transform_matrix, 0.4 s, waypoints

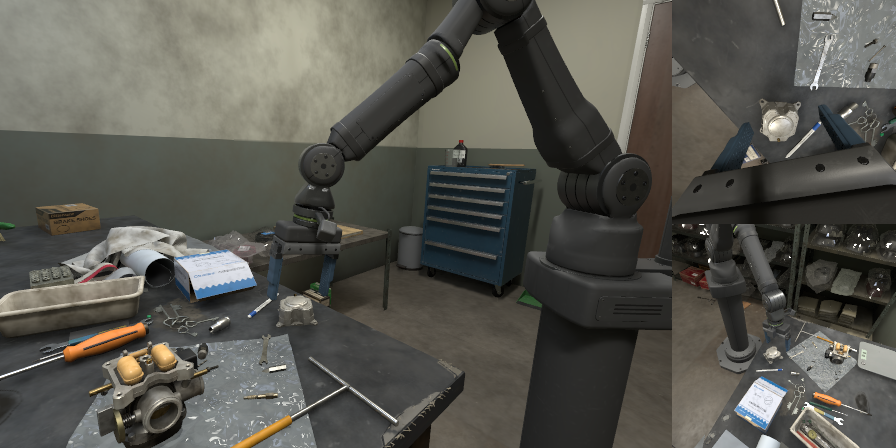R 610 107 68, 15 4 -99, 82 55 15, 94. Camera 551 686 313, -1 -98 -21, -100 0 2
matrix: -0.550 0.821 0.155 0.610 0.834 0.551 0.040 0.107 -0.053 0.151 -0.987 0.068; gripper: 0.094

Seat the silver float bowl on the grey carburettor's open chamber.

matrix: -0.846 0.463 0.264 0.602 0.493 0.869 0.055 0.091 -0.204 0.177 -0.963 0.073
